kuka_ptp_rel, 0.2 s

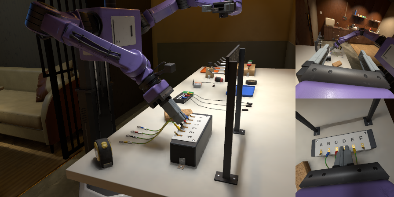R joints 109 69 46 94 70 28 20, 623 -409 90, 65 11 -75, 14 -99 -2, 4. L joints 127 34 39 73 64 -94 106, 568 94 422, -17 -98 -7, -99 17 3, 94. Torso joints 759. Camera 897 -1022 354, -51 81 -29, 85 52 -4

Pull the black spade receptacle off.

R: PTP_REL {A1 0.44, A2 -0.77, A3 -0.45, A4 1.38, A5 -6.62, A6 2.52, A7 6.04}
R: GRIP(0.3)
